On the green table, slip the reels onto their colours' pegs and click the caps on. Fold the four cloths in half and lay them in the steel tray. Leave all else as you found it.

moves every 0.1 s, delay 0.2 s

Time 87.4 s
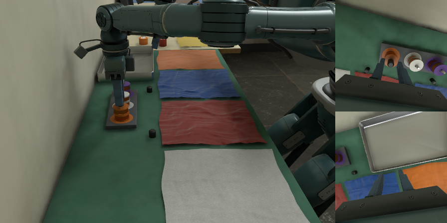C526 R489586554475597498494500600040e553540611 L470593458500600500495500600034e528533411

L506485496e504489492
L512491490e506491484
L520501482e510497472
L526509477
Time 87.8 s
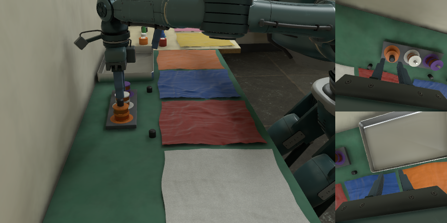C526 R489586554475597498494500600040e553540611 L473588455500600500495500600034e530529408

L529514475
L529515475
L527515476
L523516480
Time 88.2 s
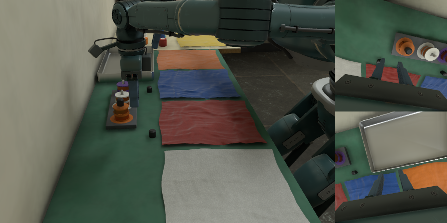C526 R489586554475597498494500600040e553540611 L484593446500600500495500600034e536530393

L517519486
L510521491
L505521495
L502520498
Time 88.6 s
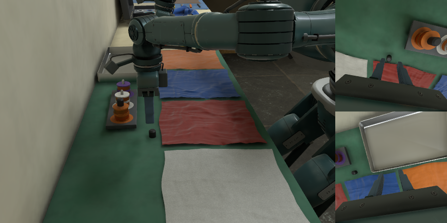C526 R489586554475597498494500600040e553540611 L491600440500600500495500600034e541533385

L500517500
L499513501
L500509501
L500506500
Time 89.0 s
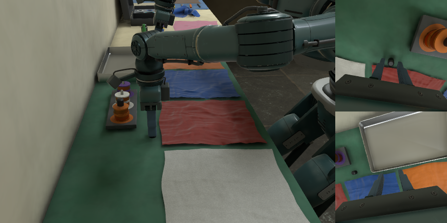C526 R489586554475597498494500600040e553540611 L492608440500600500495500600034e541536385

hold
hold
hold
L500500500500500500466
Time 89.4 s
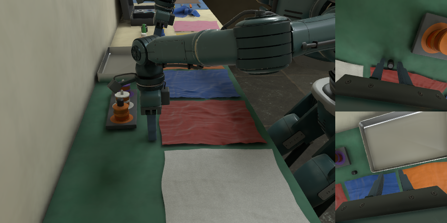C526 R489586554475597498494500600040e553540611 L492609440500600500495500600034e541537386

hold
hold
hold
hold
hold
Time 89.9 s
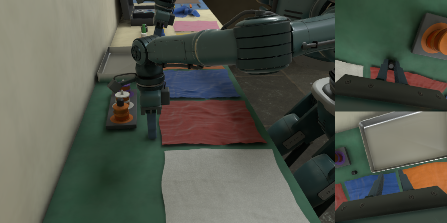C526 R489586554475597498494500600040e553540611 L492609440500600500495500600017e541537386

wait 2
L500497500
L500494501
L500488502
L500482503
L499475504e500486502
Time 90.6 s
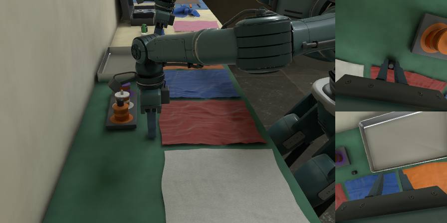C526 R489586554475597498494500600040e553540611 L492608440500600500495500600017e541536385

L499471506e500482503
L498467508e499482505
L496466512e496486509
L491473518500501500500
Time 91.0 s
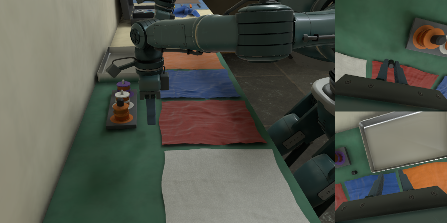C526 R489586554475597498494500600040e553540611 L492597442500600500495500600017e540530387

L485483526500502500500
L480492532500502500500
L477497536500503500500
L476500537
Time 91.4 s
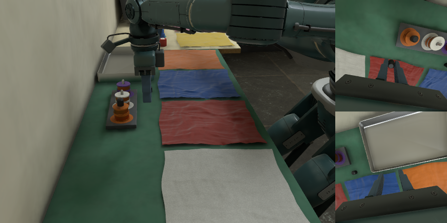C526 R489586554475597498494500600040e553540611 L487587450500600500497500600017e535527396

L477501535500503501500
L479501533
L481500530500502501500
L483500527500502500500
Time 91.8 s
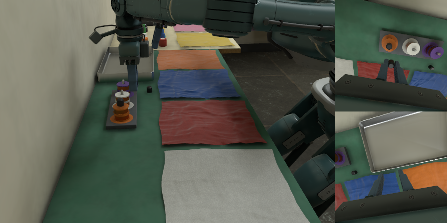C526 R489586554475597498494500600040e553540611 L477587465500600500501500600017e528528413

L485501523500502500500
L488504517
L492507511500501501500
L496509505
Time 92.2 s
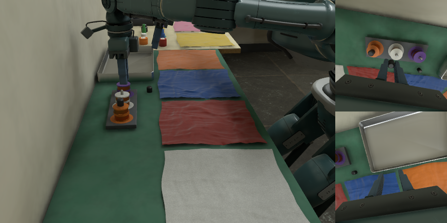C526 R489586554475597498494500600040e553540611 L470587476501600499503501600017e526531427

L499510502
L500508501
L500506500
hold
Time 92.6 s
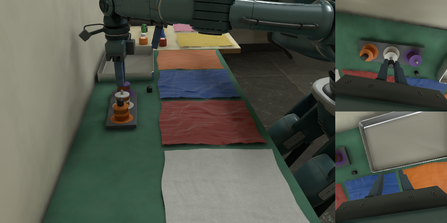C526 R489586554475597498494500600040e553540611 L469591478500600499504501600017e525533429

hold
L500500500
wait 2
L500502500
L500503500
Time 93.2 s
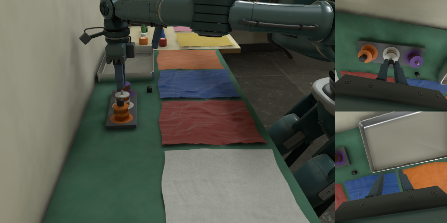C526 R489586554475597498494500600040e553540611 L469592478500600499504501600017e525533429

L500504500
L500504500
L500504500
L500503500
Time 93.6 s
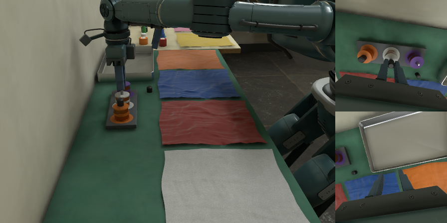C526 R489586554475597498494500600040e553540611 L469593478500600499504501600017e525534429

L500503500
L500504500
L500505500
L500504500
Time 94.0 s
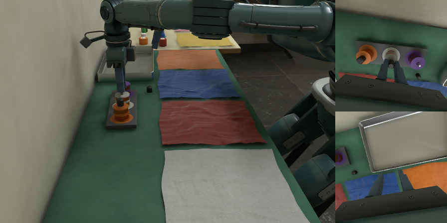C526 R489586554475597498494500600040e553540611 L469595478500600499504501600017e525535429

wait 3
L500503500
L500505500
L500507500
L500509500
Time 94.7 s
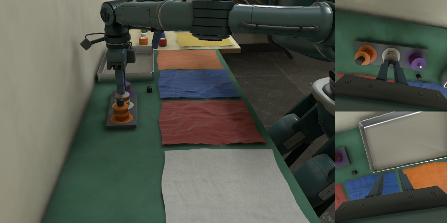C526 R490586554475597498494500600040e553540611 L469596478499600499504501600017e525535429

L500510500
L500511500
L500512500
L500513500
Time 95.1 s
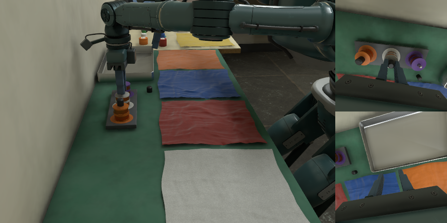C526 R490586554474597498494500600040e553540611 L469596478499600500504501600017e525535429

hold
hold
hold
L500508500
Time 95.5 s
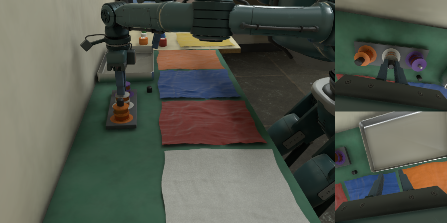C526 R490586554475597498494500600040e553540611 L469596478499600500504500600017e525536429

L500506500
L500504500
L500502500
L500500500
hold
L500499500
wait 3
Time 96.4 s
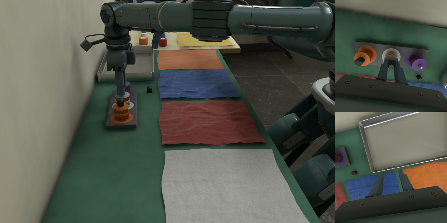C526 R489586554475597498494500600040e553540611 L469596478500600500504500600017e525536429

hold
L500499500500500500517
hold
hold
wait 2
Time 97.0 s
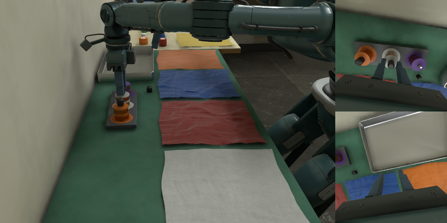C526 R489586554475597498494500600040e553540611 L469596478500600500504500600034e525535429

hold
R500500499 L500497500
R500501498 L500493500
R500501496500500499500 L500487500
R500502494 L501483500
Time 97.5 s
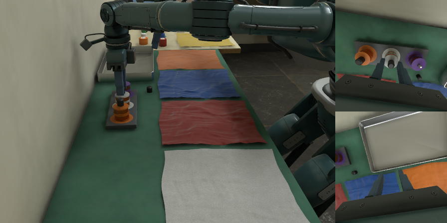C526 R489586553475597498494500600040e553540610 L469595478500600500504500600034e525535429

R499502492500500499500 L503481498500498500500
R499503490501500498500 L506483496500495499500
R499503488 L511490491501490499500
R499503485500500498500 L517497487501486499503e504491473
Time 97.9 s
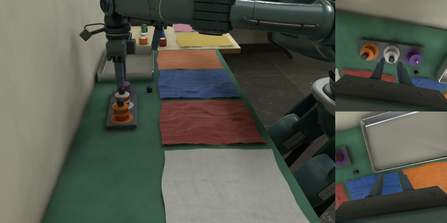C526 R489587550477597499495500600040e550540608 L470588477500600500501500600034e526531427

R499504483500500497500 L522502484501484498500
R499505481500500496497 L523503484501484498503
R498505480500500496497 L522504484502483498500
R498505478500500497500 L521503484502483499500
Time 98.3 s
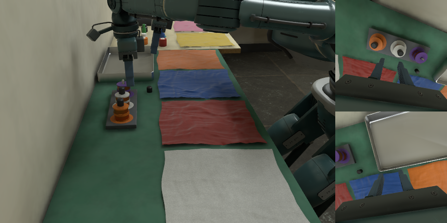C526 R489588543481598499494500600038e545540604 L478587471502600502479499598038e528528415

R499506477500500497500 L522503484501483498500
R499506477500500496500 L522503484501483498500
R498506478500500496500 L522503485501483498500
R498506477500500496500 L522503484501483499503
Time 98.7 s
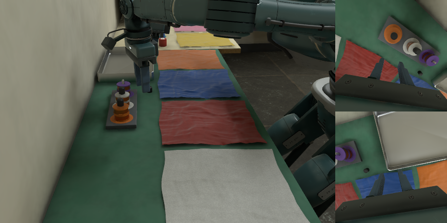C526 R488591534486599499495500600037e538541597 L487589465503600505456497590038e532528403

R499506477500500496500 L522503484501483498500
R499505477500500496500 L521503484502483498500
R498505477500500496500 L521503484502483498500
R498505477500500496497 L522503484501483499503e515497478
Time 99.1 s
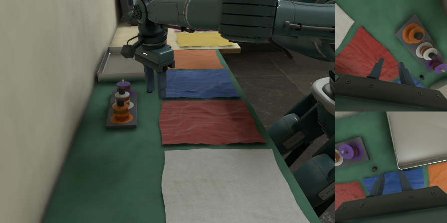C526 R488593524492600500495500600037e532542589 L497590458503600508435496576041e537527392

R498505478500500497500 L522503484501483498500e516496479
R499506480500500497500 L521503484501483498500
R499508483500500497500 L521503484501483498500
R499509486500500498500 L522503484501483499500
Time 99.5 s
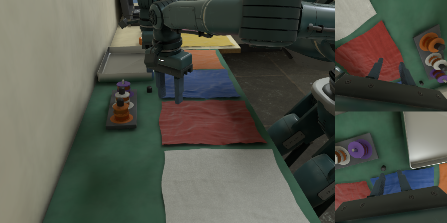C526 R487596514498600500495500600034e527543580 L507592451503599511416497555044e544527383

R499510490500500498500 L522503485501484499500
R499512493 L521503485502484498503
R499513496 L521503484502483498500
R500513498 L520503484501484498500
